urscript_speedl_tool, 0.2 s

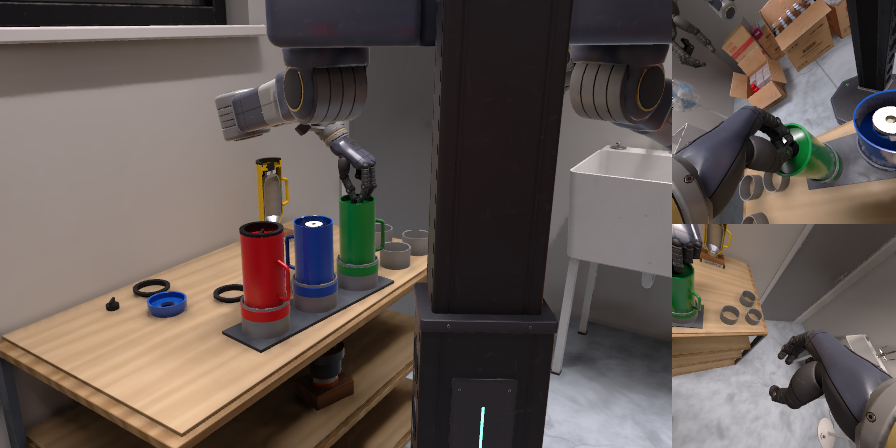R 400 254 1283, 0 100 0, -22 0 98, 43, tips 15 17 124, 24 76 125, 6 76 125, -10 40 66, -22 39 59. L 43 379 1359, 1 100 -1, -88 2 48, 1, tips 16 -42 123, 25 -61 126, 6 -54 123, -10 -43 56, -22 -42 51. Base. Camera 615, 0 31 95, 100 1 0

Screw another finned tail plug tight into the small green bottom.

speedl(in_tool([-0.002, -0.001, 0.000, 0.00, 0.00, 0.00]), a=5) # right
rq_move(139) # right
set_thumb([0.000, 0.000, 0.000]) # right
set_index([0.000, 0.000, 0.000]) # right
set_middle([0.000, 0.000, 0.000]) # right
set_ring([0.000, 0.000, 0.000]) # right
set_little([0.000, 0.000, 0.000]) # right
speedl(in_tool([-0.002, 0.000, 0.000, 0.02, -0.03, 1.93]), a=5) # left
rq_move(255) # left
set_thumb([0.000, 0.000, 0.000]) # left
set_index([0.000, 0.000, 0.000]) # left
set_middle([0.000, 0.000, 0.000]) # left
set_ring([0.000, 0.000, 0.000]) # left
set_little([0.000, 0.000, 0.000]) # left
set_base([0.000, 0.000, 0.00])
